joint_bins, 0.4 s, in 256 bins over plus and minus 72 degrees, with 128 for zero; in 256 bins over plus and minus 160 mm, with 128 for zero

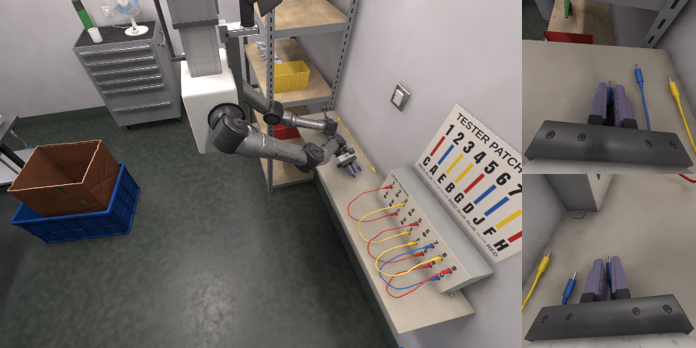R joints 54 1 -84 42 7 -100 -58, 627 -171 26, 28 -84 -47, -95 -32 1, 11. L joints 39 -4 -24 42 -48 -94 -77, 624 242 26, 15 87 -47, 99 -17 0, 11. Torso joints 453. Base. Camera 22 -865 1004, 12 63 -77, 98 -21 -3

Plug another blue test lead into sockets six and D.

136 148 121 174 130 119 119 0 117 135 122 170 129 121 100 1 128 128 128 128
